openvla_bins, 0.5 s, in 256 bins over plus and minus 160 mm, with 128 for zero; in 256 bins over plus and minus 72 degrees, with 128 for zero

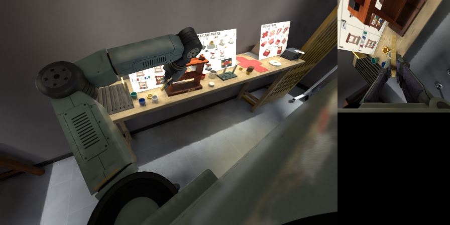R -12 -154 590, -32 28 91, 72 69 4, 9. Base. Camera 1328, 0 -65 -76

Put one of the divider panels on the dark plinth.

183 136 154 157 109 85 1 128 128 128
